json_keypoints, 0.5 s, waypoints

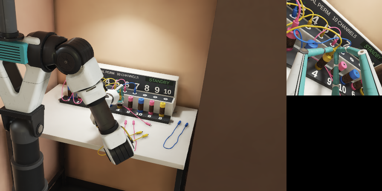R 640 -180 124, 97 -1 -23, 2 -99 13, 6, tips 0 -10 198, 7 7 197, -1 8 196. Base. Camera -886 -646 864, 88 19 -43, 25 -97 8
{"arm": {"points": [523.3, -178.9, 150.8, 639.8, -166.9, 121.9, 640.4, -192.3, 125.2], "thumb": [0.0, -10.2, 197.7], "index": [6.6, 6.9, 197.1], "middle": [-0.7, 7.8, 196.3]}, "base": [0.0, 0.0, 0.000]}

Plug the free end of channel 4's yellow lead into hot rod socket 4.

{"arm": {"points": [524.1, -181.2, 153.9, 640.1, -168.8, 122.5, 640.8, -196.1, 126.3], "thumb": [0.0, -11.9, 197.9], "index": [7.8, 7.7, 197.4], "middle": [-1.9, 8.6, 196.7]}, "base": [-0.2, 0.0, 0.000]}
